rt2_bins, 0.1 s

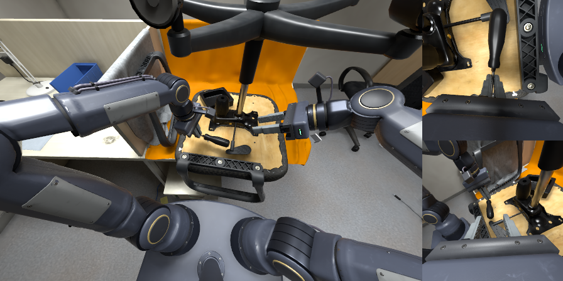R 345 -91 256, 20 81 -56, 93 -34 -15, 48. L 373 113 138, 15 -19 -97, -95 25 -20, 5. Base. Head 9 54. Camera 43 11 571, 57 9 -81, 15 -99 0

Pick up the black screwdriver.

0 128 129 130 128 127 129 145 128 121 133 113 126 131 254 128 128 128 128 128
